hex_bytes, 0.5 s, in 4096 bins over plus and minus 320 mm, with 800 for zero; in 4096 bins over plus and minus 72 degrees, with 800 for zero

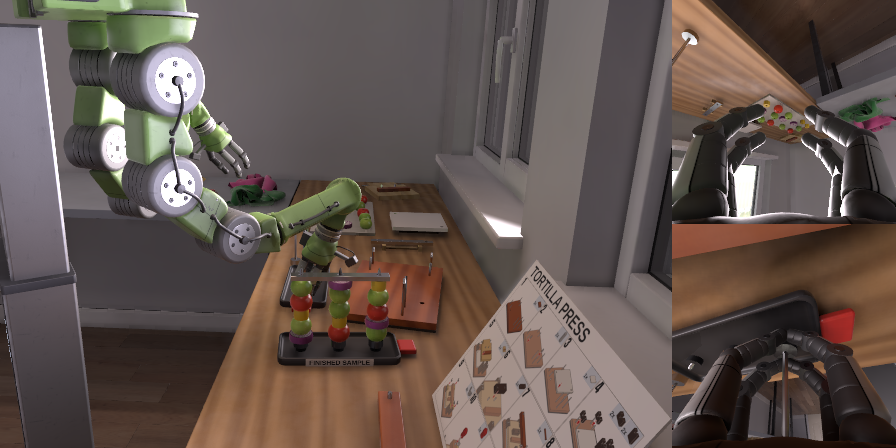R -61 553 1277, -33 94 12, -33 1 -94, 0, tips 20 -2 144, 18 9 146, -18 6 143, -18 -4 143. L -286 340 1655, 42 79 45, -73 -1 69, 44, tips 18 30 146, 18 -30 147, -18 -30 147, -18 30 147. Base. Camera 585, 1 29 96, 100 -2 0

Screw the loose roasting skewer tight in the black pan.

8028078069A5803C84FFF7FA8357D58007C17B48007C07BB8008377C18017FE7FE800800800A70800800800800800800800800800800800800800800800
